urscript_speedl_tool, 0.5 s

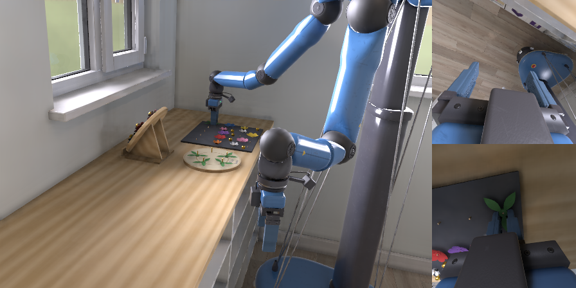R 26 581 1898, 0 100 0, 26 0 97, 15. L 150 510 795, 0 100 0, 0 0 100, 94. Base. Camera 603, 2 35 94, 100 -6 0

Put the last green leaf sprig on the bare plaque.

speedl(in_tool([-0.021, -0.089, -0.060, 0.00, 0.00, 0.30]), a=5) # right
rq_move(222) # right
speedl(in_tool([0.000, 0.000, 0.000, 0.00, 0.00, 0.00]), a=5) # left
rq_move(0) # left
set_base([0.000, 0.000, 0.000])
